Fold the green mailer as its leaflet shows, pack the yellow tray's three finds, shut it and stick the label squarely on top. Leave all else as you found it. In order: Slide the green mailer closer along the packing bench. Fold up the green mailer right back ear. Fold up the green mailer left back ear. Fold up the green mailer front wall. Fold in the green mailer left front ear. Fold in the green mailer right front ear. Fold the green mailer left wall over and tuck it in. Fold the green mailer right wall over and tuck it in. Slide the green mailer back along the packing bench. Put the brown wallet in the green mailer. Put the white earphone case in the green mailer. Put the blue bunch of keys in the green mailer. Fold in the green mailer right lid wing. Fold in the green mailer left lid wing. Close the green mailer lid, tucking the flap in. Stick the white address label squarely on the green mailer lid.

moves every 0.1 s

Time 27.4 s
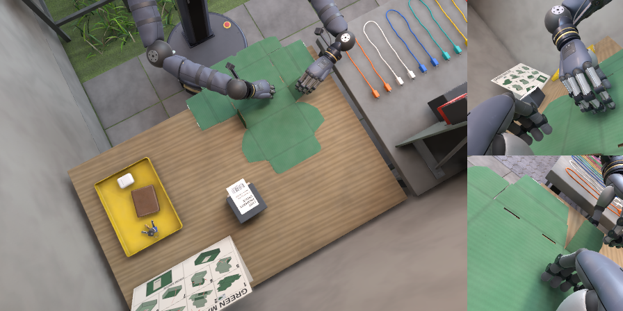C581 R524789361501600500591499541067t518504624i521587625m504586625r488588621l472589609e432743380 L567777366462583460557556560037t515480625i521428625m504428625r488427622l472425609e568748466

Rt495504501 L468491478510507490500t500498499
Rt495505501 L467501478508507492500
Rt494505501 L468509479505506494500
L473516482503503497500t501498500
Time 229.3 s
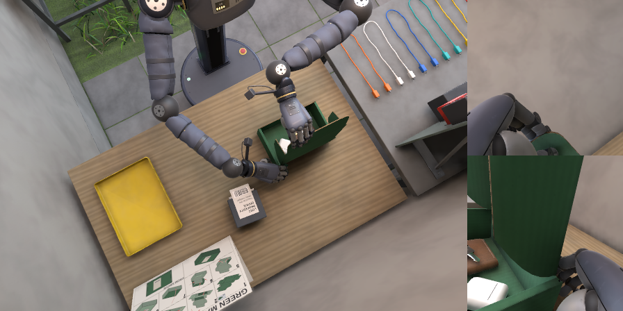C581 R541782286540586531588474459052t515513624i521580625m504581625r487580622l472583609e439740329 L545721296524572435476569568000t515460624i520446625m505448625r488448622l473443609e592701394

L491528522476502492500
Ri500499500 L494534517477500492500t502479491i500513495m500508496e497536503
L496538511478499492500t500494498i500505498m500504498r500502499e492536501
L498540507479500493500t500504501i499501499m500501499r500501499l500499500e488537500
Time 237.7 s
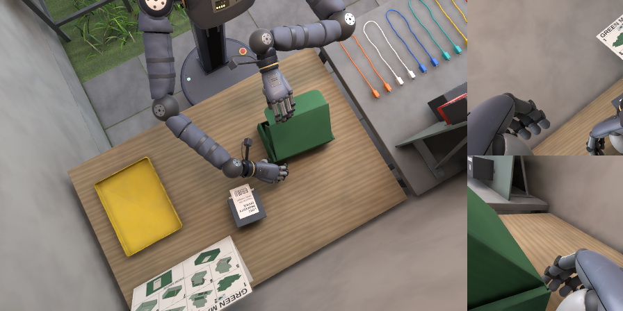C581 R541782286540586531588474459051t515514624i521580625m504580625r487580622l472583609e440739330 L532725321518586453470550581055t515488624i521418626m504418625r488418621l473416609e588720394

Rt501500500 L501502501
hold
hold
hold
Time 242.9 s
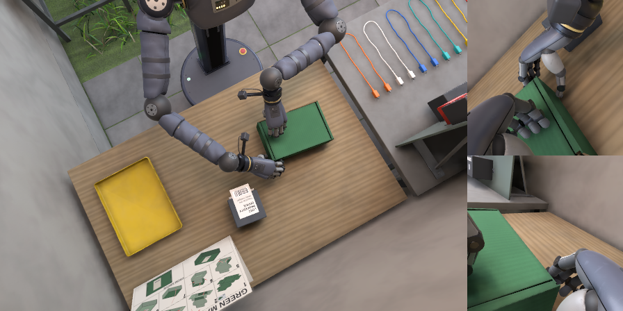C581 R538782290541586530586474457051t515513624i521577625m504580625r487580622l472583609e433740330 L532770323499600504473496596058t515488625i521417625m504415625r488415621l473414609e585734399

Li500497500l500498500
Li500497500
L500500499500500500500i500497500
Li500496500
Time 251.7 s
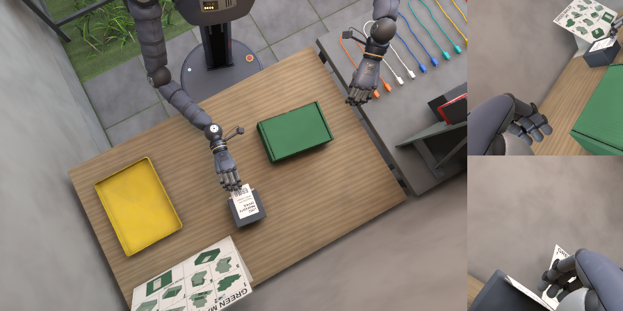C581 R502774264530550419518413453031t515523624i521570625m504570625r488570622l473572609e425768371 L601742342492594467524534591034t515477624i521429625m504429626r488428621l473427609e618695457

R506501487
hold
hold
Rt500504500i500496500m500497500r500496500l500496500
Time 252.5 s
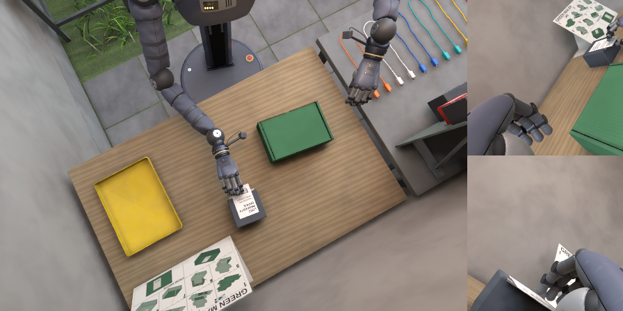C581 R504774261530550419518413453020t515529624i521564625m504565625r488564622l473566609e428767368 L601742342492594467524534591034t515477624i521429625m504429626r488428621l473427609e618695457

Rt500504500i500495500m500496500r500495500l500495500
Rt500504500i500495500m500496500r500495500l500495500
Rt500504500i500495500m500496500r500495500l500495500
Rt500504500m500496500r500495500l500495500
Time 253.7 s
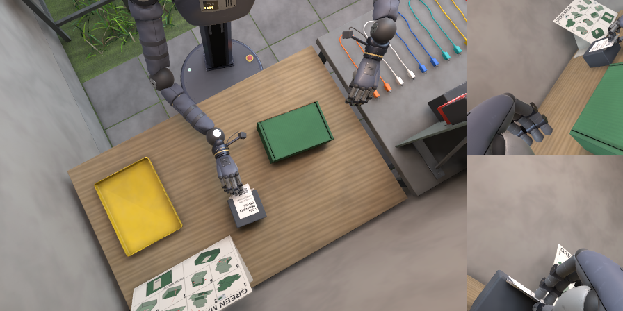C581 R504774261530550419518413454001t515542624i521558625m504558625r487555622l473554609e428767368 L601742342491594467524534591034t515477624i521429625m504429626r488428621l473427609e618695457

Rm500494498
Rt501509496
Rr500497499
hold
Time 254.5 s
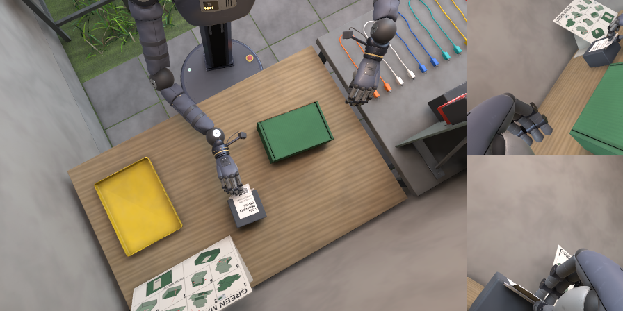C581 R504772261530550419517413453000t515543623i521556624m504556625r487554622l473554609e428767368 L601743341491594467524534591034t515477624i521429625m504429626r488428621l473427609e618695457

R499470501t500508497
R499461503i500496499e490494492
R498456503e485489486
R498455504t500506498e484487484
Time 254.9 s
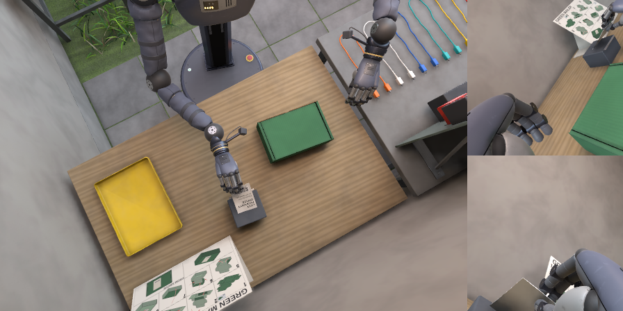C581 R503757262530550419517413453000t516544622i521556625m504555625r488552621l472554609e424764365 L601742342491594467524534591034t515477624i521429625m504429626r488428621l473427609e618695457

R500457507501499501500e485485484
R510459515503497505500m501496498e486479479
R522464524504495509500e491474475
R531476533505494511500
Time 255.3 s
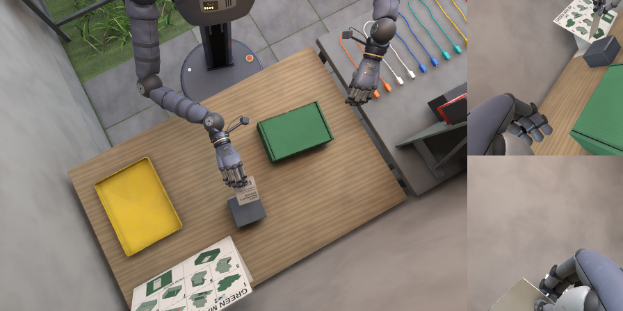C581 R507740268530555422525416451000t516544622i521556625m504555625r488552621l472554609e419756356 L601742342492594467524534591034t515477624i521429625m504429626r488428621l473427609e618695457

R536487539504495509500
R539495543503496507500
R539500543502497505500
R538501543e530506505
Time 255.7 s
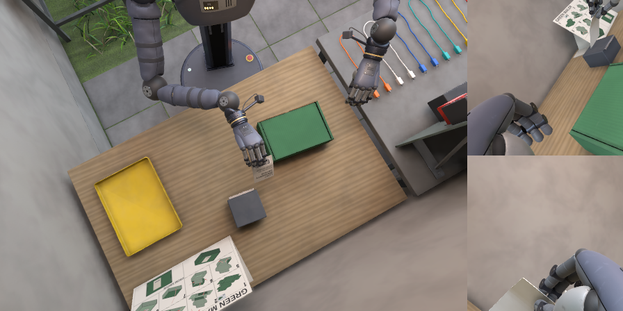C581 R521737283528561426536422449000t516544622i521556625m505555625r488552621l472554609e427755355 L601742342492594467524534591034t515477624i521429625m504429626r488428621l473427609e618695457

R539502543e533507508
R539503543
R539503542500501498500
R540502542499502496500e538504514
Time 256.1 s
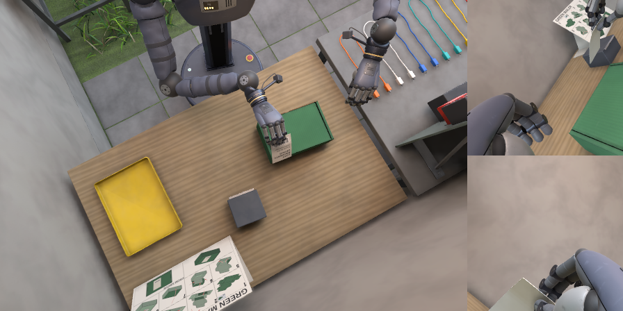C581 R539738304528561426536422449000t516544622i521556625m505555625r488552621l472554609e442759360 L601742342492594467524534591034t515477624i521429625m504429626r488428621l473427609e618695457

R540502541498504494500e535493504
R538504534495506490500t499506498i500495498e535488501
R534506526494507487500e534488504
R521504514496505490500e522493504
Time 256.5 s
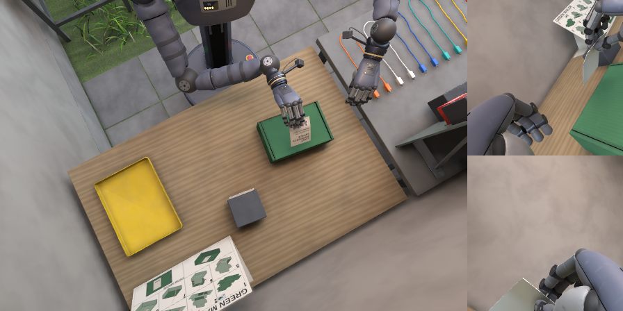C581 R556740318530553420521415452000t515544623i521556624m505555625r488552621l472554609e457755362 L601742342492594467524534591034t515477624i521429625m504429626r488428621l473427609e618695457

R507501505498502496500e508497502
hold
hold
hold
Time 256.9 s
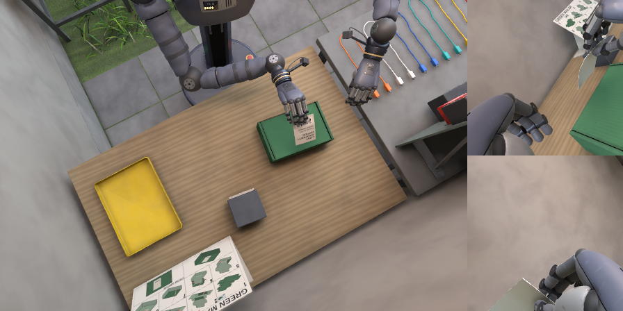C581 R557740320530550419517413453000t515544623i521556624m505555625r488552621l472554609e459754363 L601742342492594467524534591034t515477624i521429625m504429626r488428621l473427609e618694457

hold
R501500500
hold
R500500500
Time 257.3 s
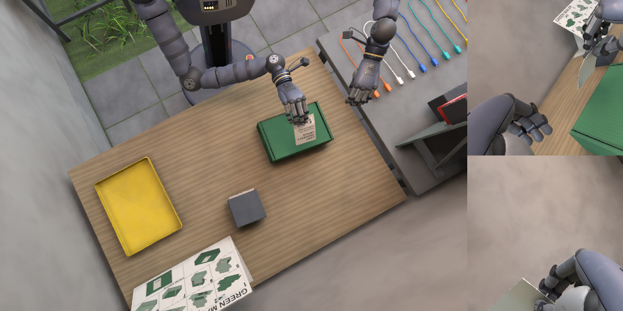C581 R558740320530550419517414453000t515544623i521556624m505555625r488552621l472554609e459754363 L601743342491594467524534591034t515477624i521429625m504429626r488428621l473427609e618694457

hold
hold
R499511502e497499496
R497521503e494497493 L498501497501502500500
R497524501e494495492 L491506483504510498500
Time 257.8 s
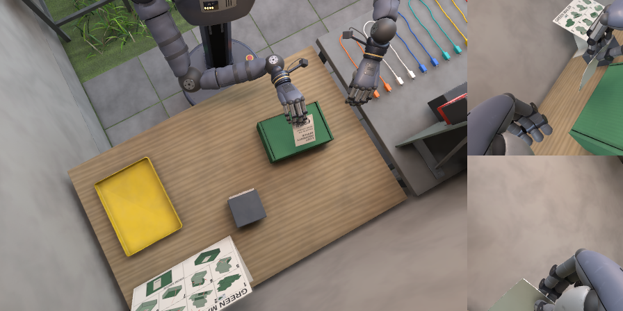C581 R557743320530550419517414453000t515544623i521556624m505555625r488552621l472554609e458754361 L601743342491594467524534591034t515477624i521429625m504429626r488428621l473427609e619695457

R499522500t499506498m500495497e497494493 L482511467507519496500
R500518498e499497497 L477515458509524495500
R500514499e499502501 L474515458509526495500
R498514505e498506504 L467514464508525495500
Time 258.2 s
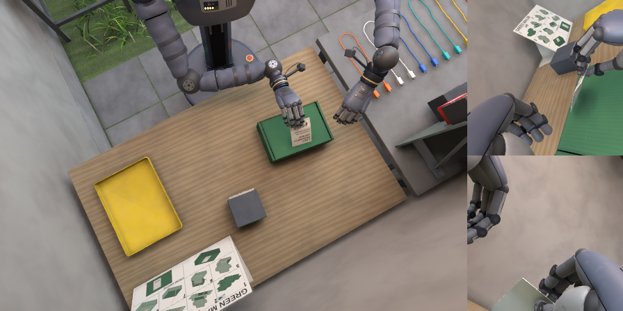C581 R557752320530550419517414453000t515544623i521556624m504554624r488552621l472554609e457753360 L592749326489598482554521581034t515477624i521429625m504429626r488428621l473427609e620710432

R496515511e497508506 L460513469507524494500
R495517513e496508507 L455514474505523493500
R495519513 L452514478505522494500
R496522511e496513512 L451515480505522494500
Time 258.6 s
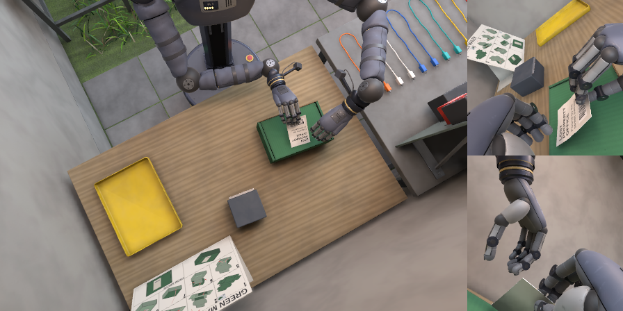C581 R555760325530550419517414453000t515544623i521556624m504554624r488552621l472554609e456756363 L574755315493600494580509559034t515477624i521429625m504429626r488428621l473427609e612718406

R497520509e496512512 L454516482504520494500
R498513505 L470522490502512496500
L488529500
L499531504500500500500
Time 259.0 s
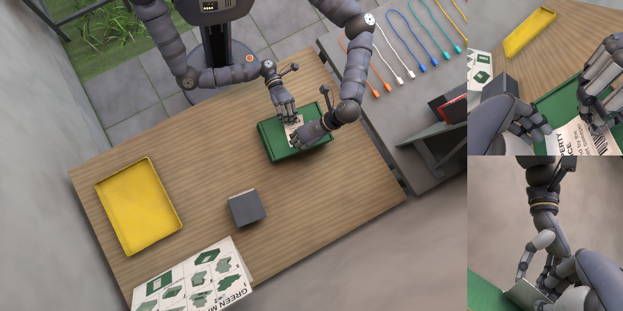C581 R554766327530550419517414453000t515544623i521556624m504554624r488552621l472554609e455760366 L561764310499600499590502543034t515477624i521429625m504429626r488428621l473427609e604722394

L501527503
L500516500
L500508500
R499500499m500496498
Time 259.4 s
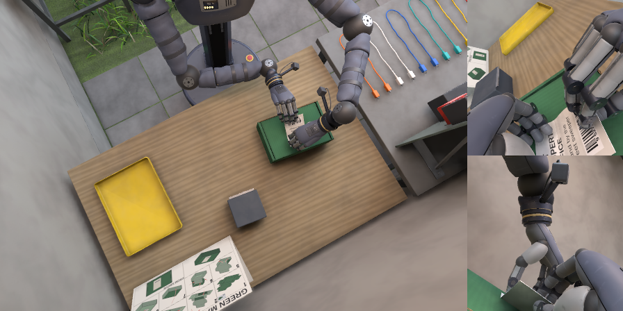C581 R555765328530550419517414453000t516543623i521555624m504554624r488552621l472554609e455759366 L561769311499600499590502543034t516478624i521429625m504430626r488428621l473427609e604724395

hold
Rt499506498i500497499m500497499 Lm500499499
Rt500502500i500499500m500499500
Rt500499500i500501500m500501500r500501500l500501500 L500508500t499500501m500499500
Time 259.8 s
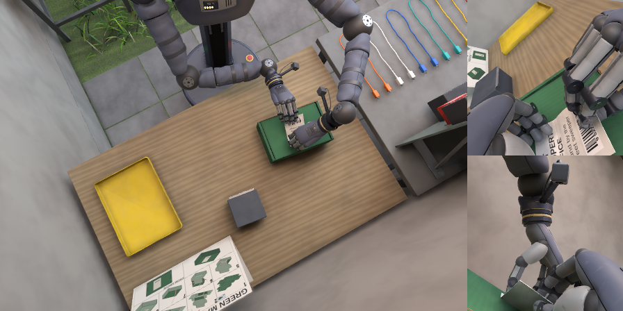C581 R555765328530550419517414453000t516543623i521556624m504555625r488552621l472554609e455759366 L561769311499600499590501543034t516477624i521429625m504429625r488428621l473427609e604724395

Rt500498500i500502500m500502500r500503500l500503500
Rt499496500i500504500m500504500r500504500l500504500 Lt498500501
Ri500503500m500503500r500504500l500504500 Lt498500500
Rt499497500i500499500l500502500
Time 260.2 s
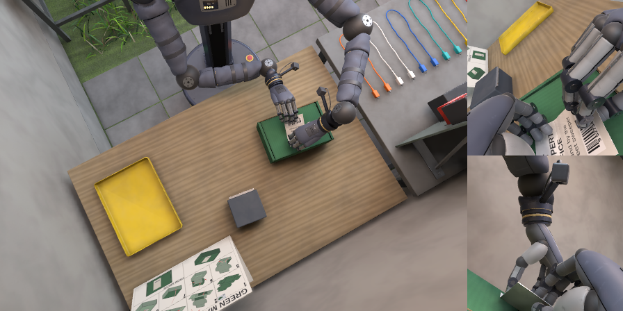C581 R554765328530550419517414453004t517540624i521559624m504558625r488556621l473558609e455759366 L561769311499600499590501543034t515478625i521429625m504428625r488428621l473427609e604724395

Ri500498500r500501500
R500501499
R499501502
R498501505t498499499
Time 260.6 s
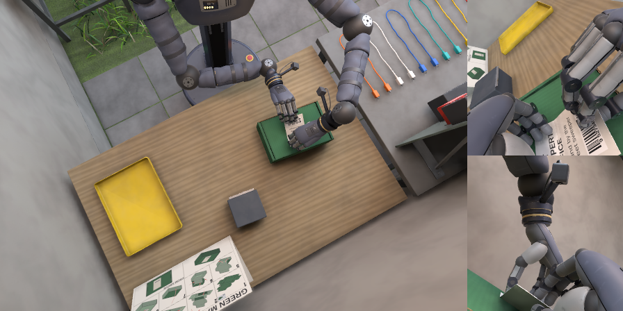C581 R554765328530550419517414453005t517537624i521557624m504558624r488557621l473559609e455760366 L561769311499600499590501543035t516478624i521429625m504428625r488428621l473427609e604724395

R497500509t498500499
R495499514t497498499i500502500m500502500r500503500l500503500 Lt497500500
R493499519t497497499i500503500m500503500r500505501l500506500
R489498522501499500500t497494500i500506501m500505501r500506501l500507500
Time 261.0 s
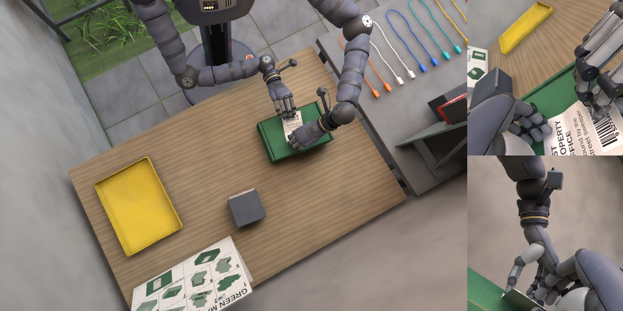C581 R552765333530550419517414453011t516533624i521559624m504560624r488560621l473562609e454762368 L561770311499600499590501543031t517475624i521429625m504428625r488428621l473427609e604724395

R474489518505497502500t497491500i500508501m500507501r500508501l500508500e474505494 Lt496504501
R457480511509496504500t500494501r500506500e458501485 L501506501t496505501e502499502
R449476503511494504500e450497482 L501497500t496506501
R448477499511494505500t501497501i500504500m500504500r500504500l500503500e448494484 L500488502t497507501
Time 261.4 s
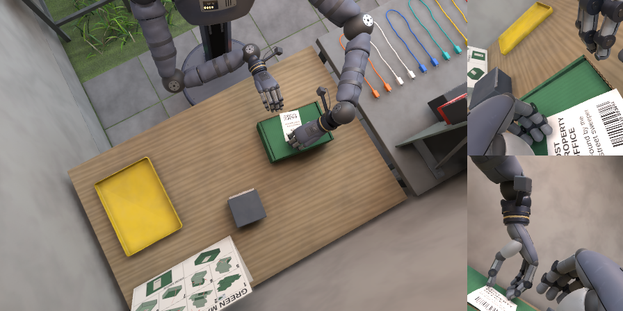C581 R537759339533560427523420445026t514526624i521566625m504567625r488568622l473570609e438762363 L561769311499600500590501543033t513477624i521429625m504428625r488428621l473427609e604723395

R448479493510493506500t501497500i500505500m500505500r500504500l500504500e445488483 L496487514t500503500
R448480488510493506500t501497500e442481483 L491494526t502499500
R447482483510492505500e438475486 L492507523
R448482480510492505500t500499500e436468488 L496515511t502498500
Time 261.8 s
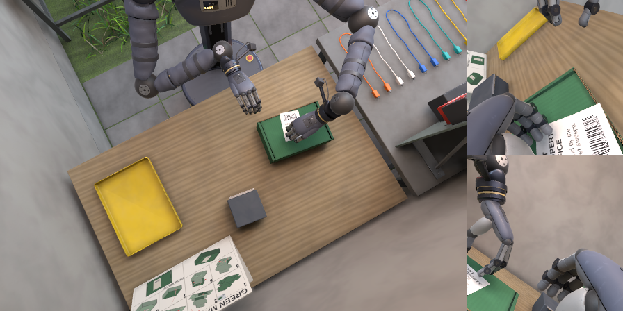C581 R515751334534573440536431437033t515523624i521571625m504571625r488571622l473573609e414755357 L558767319498600499590502543035t514479624i521429625m504428625r488428621l473427609e608722401

R448484479510492506500e435461492 L499516502
R453485480510493506500e439458497
R470491488507496504500 L500498500
R490497496 L499488502
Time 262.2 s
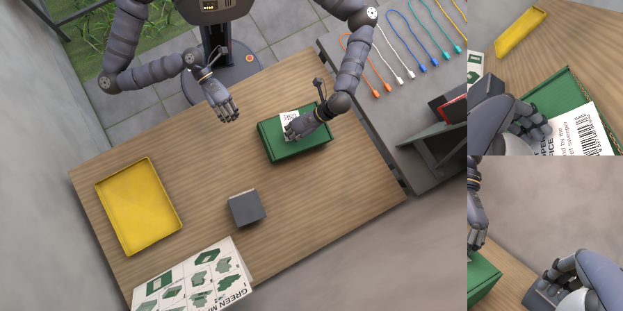C581 R496745327534582453547443433034t515522624i521571625m504572625r488571622l473573609e390740355 L558769320499600499590501543035t515478624i521429625m504428625r488428621l473427609e608723401

L495486513
L492494526
L493507523
L496515511
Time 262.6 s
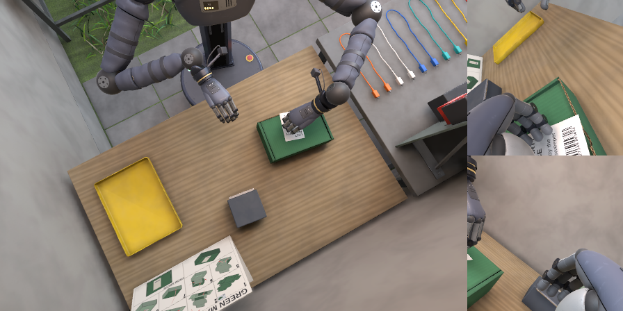C581 R496745328533582454547443433034t515522624i521571625m504572625r488571622l473573609e390740355 L555767327498600499590502543034t515477624i521429625m504428625r488428621l473427609e611722407

L498516502
L500507499
L501487500
L504465502500499501500
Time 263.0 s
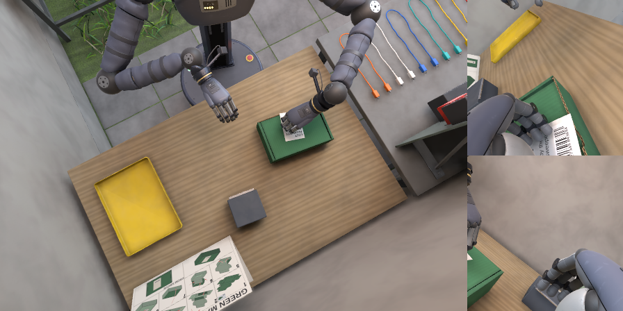C581 R496745327533582454547443433034t515522624i521571625m504572625r488571622l473573609e390740355 L555768328499600500590501543034t515478624i521429625m504428625r488428621l473427609e611723407

L516455510497492503500e514479521
L528462520496486504500e520476541
L537470527495482506500
L541476529494480507500
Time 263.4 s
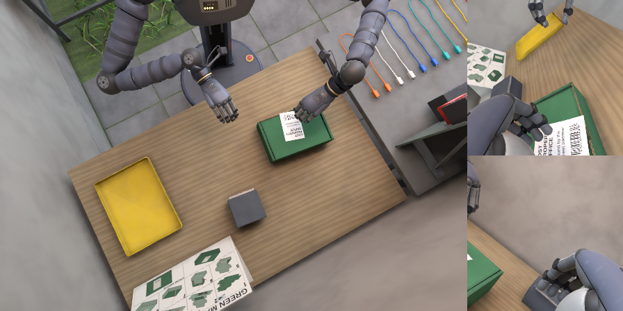C581 R496745327533582454547443433034t515522624i521571625m504572625r488571622l473573609e390740355 L565752334494600493581509558034t515477624i521429625m504428625r488428621l473427609e618714422

L543480529494479507500
L542480529495479506500
L541479529495478506500
L539480527495480506500
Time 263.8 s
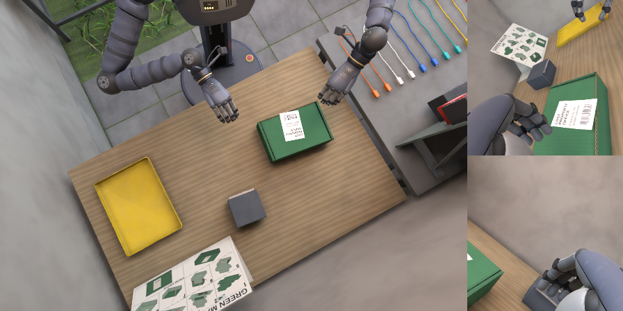C581 R496745327533582454547443433034t515522624i521571625m504572625r488571622l473573609e390740355 L583743346488598482558522579034t515477624i521429625m504428625r488428621l473427609e620700450

L525488518497487504500
hold
hold
hold
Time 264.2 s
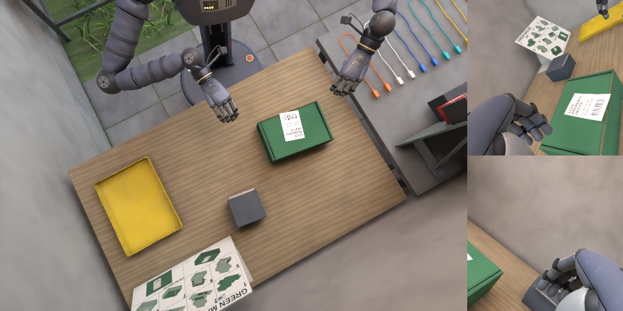C581 R496745328533582454547443433034t515522624i521571625m504572625r488571622l473573609e390740355 L589740351487597477547526584034t515477624i521429625m504428625r488428621l473427609e618693459

hold
hold
R500499501 L500499501
hold
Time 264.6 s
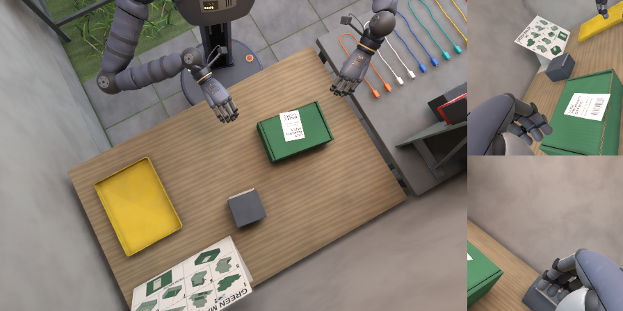C581 R496745328533582454547443433034t515522624i521571625m504572625r488571622l473573609e390740355 L589740351487597478548526584034t515477624i521429625m504428625r488428621l473427609e618693459

R500499500
hold
hold
hold
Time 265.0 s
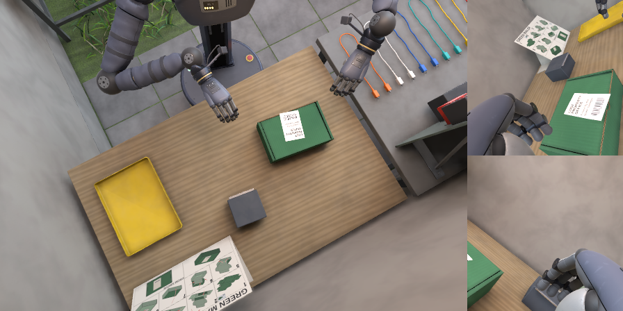C581 R496745328533582454547443433034t515522624i521571625m504572625r488571622l473573609e390740355 L589740351487597478548526584034t515477624i521429625m504428625r488428621l473427609e618693459

R520512509495507498500t500505500i500495500m500495500r500495500l500496500 L491512487503511497500
R541523519489514496500 L483525474506523493500
R554529523487517495500t500505500i500495500m500495500r500495500l500496500e581552513 L480533466507528492500
R555528522487517495500t500503499m500499499l500497500e580540519 L481532466507527492500
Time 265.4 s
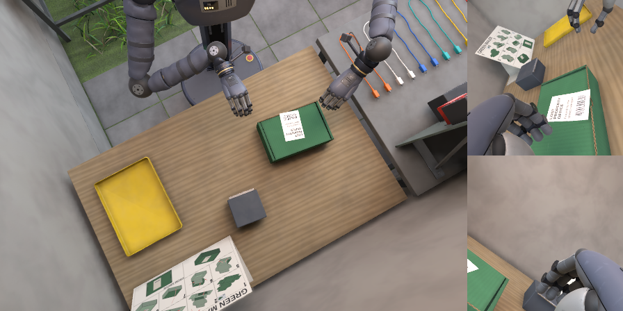C581 R513754334527573437531431434023t515528624i521566625m504566625r488566622l473569609e412755357 L583750341491599489573514566034t515477624i521429625m504428625r488428621l473427609e621706441

R552526525487517494500t500508498i500496499m500498499e577532525 L479532470507526492500e491532433
R549525525487516494500t500501500i500499500m500499500e573524529 L479532474506523492500
R549528518486513495500t500504499i500497499m500498500e562517533 L486530482504515495500
R547531509487509496500t501507498i499496499m500497499e550514537 L494528491502507498500
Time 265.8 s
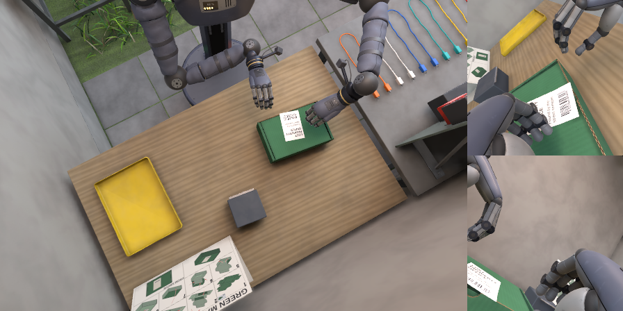C581 R533765342517557419511418444016t515532623i521563625m504565625r488565622l473568609e442766369 L576763331498600499590502544034t515477624i521429625m504428625r488428621l473427609e616717417

R537527497491504497500t500497501i500501500m500500501 L500526498500502499500
R523519488495501499500i500503501m500501501 L499524501
R509509487498500500500 L499515501
R502503493 L499506500500500500500
